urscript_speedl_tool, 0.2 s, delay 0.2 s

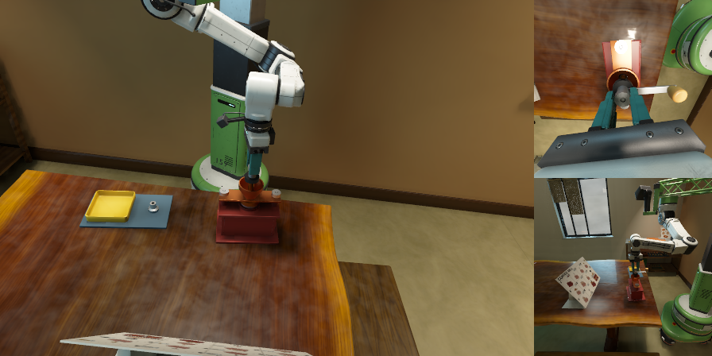R 23 560 769, 0 100 0, -20 0 98, 27. Base. Camera 800, 7 61 79, 99 -11 0

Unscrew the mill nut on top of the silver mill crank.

speedl(in_tool([0.000, 0.000, 0.000, 0.00, 0.00, -0.55]), a=5)
rq_move(147)
set_base([0.000, 0.000, 0.00])
